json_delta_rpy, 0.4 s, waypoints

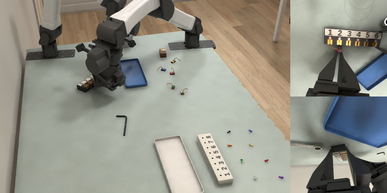R 236 -64 22, 42 -36 -83, 66 75 1, 39. L 351 -103 27, -21 -20 -96, -67 75 -1, 9. Camera 1439 -39 731, -81 8 -58, 11 99 -2

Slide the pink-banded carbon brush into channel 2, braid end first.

{"right": {"rotation": {"roll": 0.0, "pitch": 0.0, "yaw": -0.1}, "grip": 0.47}, "left": {"position": {"x": -1.4, "y": -1.8, "z": 0.4}, "rotation": {"roll": 0.1, "pitch": 0.1, "yaw": 0.2}, "grip": 0.06}}
